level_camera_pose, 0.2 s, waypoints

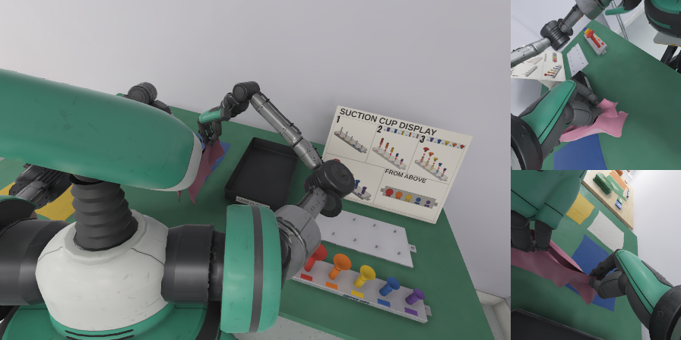R -93 486 659, 1 100 0, -95 1 31, 0, tips 17 44 122, 22 56 127, 5 52 124, -13 47 122, -27 49 109. L -140 481 507, 0 100 1, -95 0 31, 0, tips 18 -47 123, 20 -61 125, 3 -44 124, -13 -47 122, -27 -50 110. Base. Camera 619, 8 67 74, 99 -11 0
R477621415501600500405501531000t500500500i500500500m500500500r500500500l500500500 L465620377500600501405500531000t500500500i500500500m500500500r500500500l500500500 B500500500

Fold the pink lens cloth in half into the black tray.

R479622420502600505405500531000t503532481i496469485m500492496 L468621382501600504405500531000t503466478i499522491m503508495
